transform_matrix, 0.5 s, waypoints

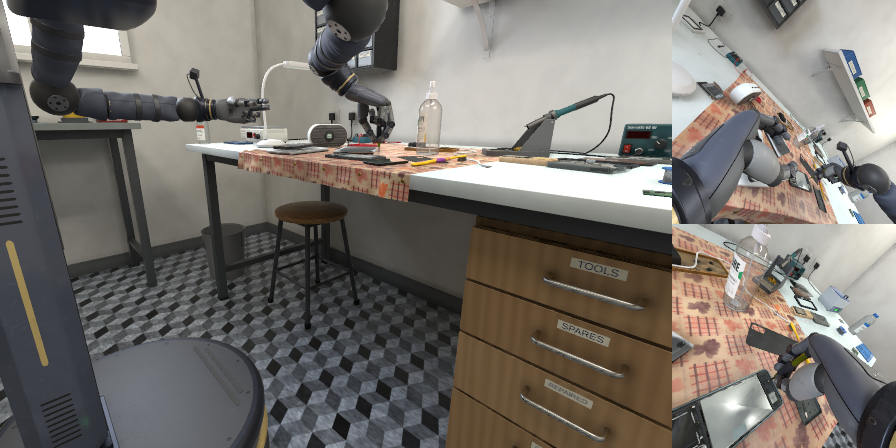R 595 -132 816, 14 -6 -99, 68 -72 14, 1, tips 15 39 123, 24 58 125, 5 53 124, -10 41 57, -21 41 52. L 470 230 905, 29 -96 0, -96 -29 0, 35, tips 15 -22 124, 24 -72 125, 6 -72 125, -10 -40 66, -22 -39 59. Base. Camera -69 -724 856, 63 72 -29, 75 -66 0
right matrix: 0.717 0.682 0.144 0.595 0.694 -0.717 -0.062 -0.132 0.061 0.145 -0.988 0.816; gripper: 0.001; thumb: 0.015 0.039 0.123; index: 0.024 0.058 0.125; middle: 0.005 0.053 0.124; ring: -0.010 0.041 0.057; little: -0.021 0.041 0.052
left matrix: -0.003 -0.957 0.289 0.470 0.000 -0.289 -0.957 0.230 1.000 -0.003 0.001 0.905; gripper: 0.035; thumb: 0.015 -0.022 0.124; index: 0.024 -0.072 0.125; middle: 0.006 -0.072 0.125; ring: -0.010 -0.040 0.066; little: -0.022 -0.039 0.059
base: 0.000 0.000 0.000

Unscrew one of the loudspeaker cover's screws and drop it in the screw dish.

right matrix: 0.621 0.771 0.140 0.595 0.782 -0.622 -0.042 -0.133 0.055 0.136 -0.989 0.811; gripper: 0.000; thumb: 0.017 0.054 0.117; index: 0.021 0.046 0.121; middle: 0.006 0.051 0.121; ring: -0.010 0.042 0.056
left matrix: -0.002 -0.957 0.289 0.471 0.000 -0.289 -0.957 0.230 1.000 -0.002 0.000 0.904; thumb: 0.016 -0.023 0.124; index: 0.024 -0.071 0.125; little: -0.021 -0.039 0.059
